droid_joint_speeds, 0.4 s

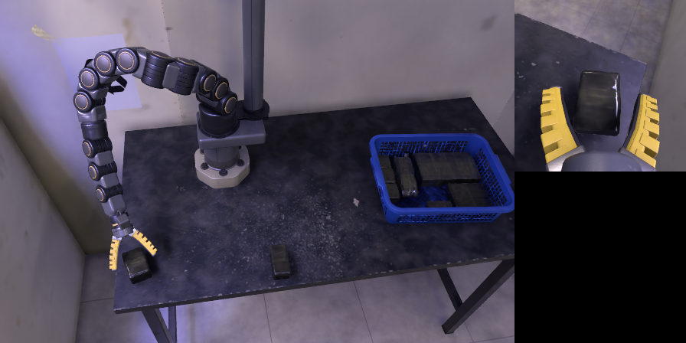R joints 47 19 37 28 23 7 30, 303 -245 50, 73 22 -65, 30 -95 1, 69. Camera 844 -27 993, -63 10 -77, 15 99 1

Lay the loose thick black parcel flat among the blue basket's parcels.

[-0.02, 0.00, -0.01, -0.01, 0.03, 0.01, -0.02, 0.67]
